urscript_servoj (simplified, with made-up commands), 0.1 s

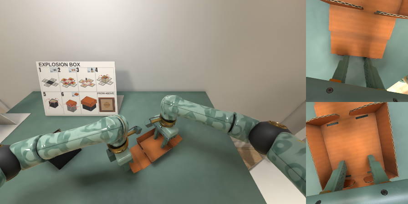R joints 73 20 -79 86 108 -99 -32, 474 -34 816, -13 20 -97, 82 57 1, 45. L joints 62 34 -74 116 106 -118 58, 375 109 816, -10 -4 -99, -85 -52 11, 30. Torso joints 284. Base. Camera 170 0 1327, 75 -1 -66, -1 -100 0
right: servoj([1.2742, 0.3549, -1.3804, 1.5082, 1.8828, -1.7291, -0.5501])
right: rq_move(151)
left: servoj([1.0878, 0.5885, -1.2988, 2.0240, 1.8502, -2.0624, 1.0096])
left: rq_move(185)
set_torso([0.284])
set_base([0.000, 0.000, 0.0000])

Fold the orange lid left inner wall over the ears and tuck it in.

right: servoj([1.2523, 0.3527, -1.3779, 1.5005, 1.8625, -1.7071, -0.5711])
right: rq_move(152)
left: servoj([1.0245, 0.6180, -1.2445, 2.1090, 1.7185, -2.0265, 0.9886])
left: rq_move(184)
set_torso([0.283])
set_base([0.000, 0.000, -0.0004])
